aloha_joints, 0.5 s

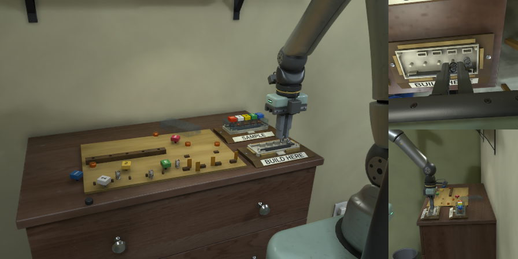R joints 1 15 -6 123 3 42 -10, 440 -46 56, 0 0 -100, 2 -100 0, 11. Torso joints 564. Base. Camera -296 517 433, 86 -33 -38, -35 -94 2
[0.015, 0.261, -0.111, 2.151, 0.044, 0.732, -0.178, 0.10, 0.564, 0.000, 0.000, 0.000]

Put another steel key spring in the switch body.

[0.015, 0.274, -0.109, 2.156, 0.046, 0.714, -0.178, 0.08, 0.564, 0.000, 0.000, 0.000]
